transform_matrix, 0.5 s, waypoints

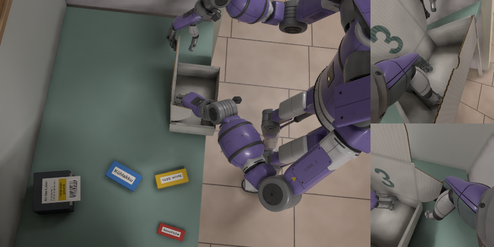R 476 -145 117, -6 44 -90, 100 -1 -7, 37, tips 15 21 124, 21 73 125, 4 73 125, -13 74 122. L 421 46 17, 5 5 -100, -76 65 -1, 83, tips 15 3 124, 20 -94 125, 4 -96 125, -13 -96 121. Base. Camera 483 585 1354, -3 -35 -94, -100 -8 6
right matrix: 0.039 0.998 -0.058 0.476 0.899 -0.009 0.439 -0.145 0.437 -0.069 -0.897 0.117; gripper: 0.037; thumb: 0.015 0.021 0.124; index: 0.021 0.073 0.125; middle: 0.004 0.073 0.125; ring: -0.013 0.074 0.122
left matrix: -0.646 -0.762 0.048 0.421 -0.760 0.648 0.048 0.046 -0.068 -0.006 -0.998 0.017; gripper: 0.083; thumb: 0.015 0.003 0.124; index: 0.020 -0.094 0.125; middle: 0.004 -0.096 0.125; ring: -0.013 -0.096 0.121
base: 0.000 0.000 0.000

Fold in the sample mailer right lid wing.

right matrix: -0.044 0.989 0.142 0.431 0.921 -0.014 0.389 -0.115 0.386 0.148 -0.910 0.114; index: 0.021 0.072 0.125
left matrix: -0.645 -0.763 0.032 0.419 -0.761 0.646 0.064 0.048 -0.069 0.017 -0.997 0.008; gripper: 0.084; index: 0.022 -0.098 0.125
